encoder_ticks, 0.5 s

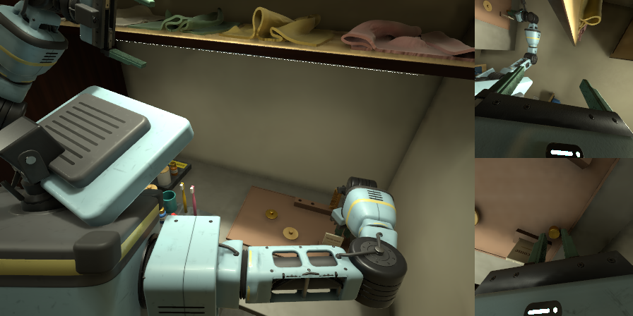R joints 106 95 -89 79 92 -81 -35, 347 -699 42, 0 -1 -100, 32 -95 1, 29. L joints 143 2 -44 66 -55 72 -102, 355 -130 647, -22 -92 -32, -4 -31 95, 110. Torso joints 414. Base. Camera -203 -317 734, 82 -2 -57, 0 -100 3
3251,3127,1035,2950,3098,1126,1654,29,3680,2074,1543,2798,1426,2866,889,110,414,0,0,2048

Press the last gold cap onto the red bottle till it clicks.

3228,3121,1016,2944,3106,1171,1654,29,3680,2074,1543,2799,1426,2866,889,110,414,0,0,2048
